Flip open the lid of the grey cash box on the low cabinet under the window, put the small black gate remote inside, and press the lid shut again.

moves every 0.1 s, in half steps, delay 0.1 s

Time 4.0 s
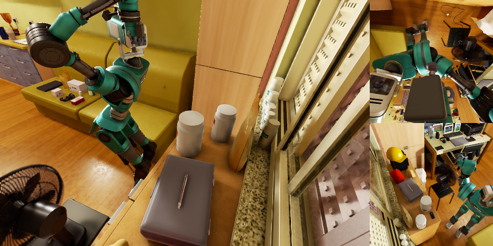C538 R454547416499600500490500401040e403537382

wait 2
R503502497501504497500
R509504490504508494500e493504498
R516504484507514491500e487506498
R522506479511520488500e482510498
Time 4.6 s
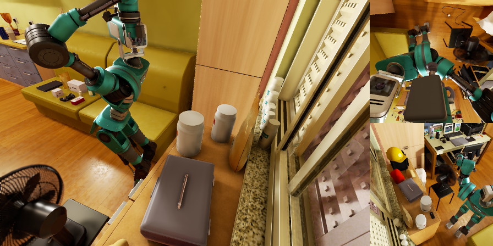C538 R456548414502600502486503401040e402537382

R526510472514526485500e480514497
R529510462515532482500e475518496
R532512453518536479500e473522495
R534514441521540476500e468526492
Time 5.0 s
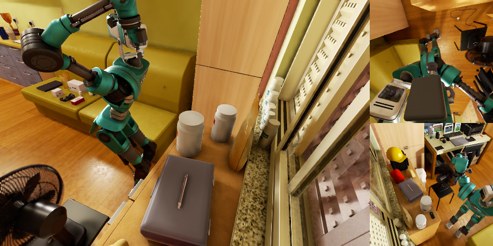C538 R462550407516598511466516407040e397540381

R535518430522544473500e466530493
R535522420524546472500e466534493
R533526412526550472500e465538491
R527530403526552472500e463542492
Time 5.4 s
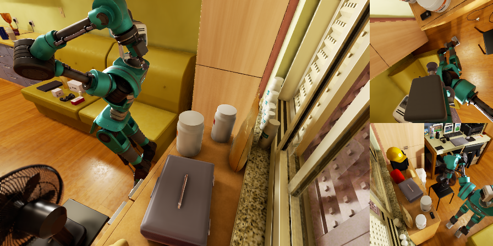C538 R469554391540590519443540428040e390547379

R521538397528552471500e463548492
R515548393529554473500e464552494
R510556390529554475500e466552493
R507564394529552475500e470554494
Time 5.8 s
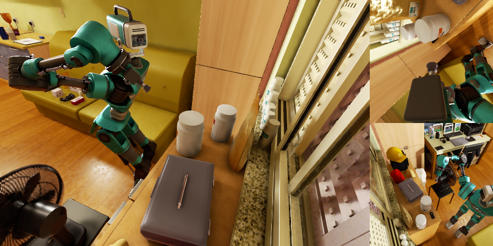C538 R474564368564575516432565466040e382557377

R503572399529550475500
R496580406529548479500
R495586415529546481500
R496590427528544482500
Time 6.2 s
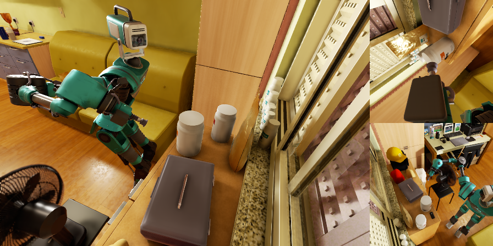C538 R474580346580560504440580507040e377570376

R496590440524540485500e486554496
R495588449523534488500e490554495
R496584459522530490500e492546496
R496576470518528491500e494538500
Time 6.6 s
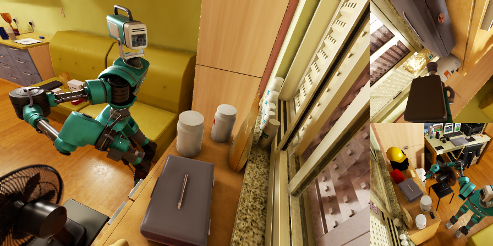C538 R473600334586550491456581538040e374582375

R497568480514522493500e494530502
R497558486513518495500e496528501
R499548490511514496500
R500536494508510497500
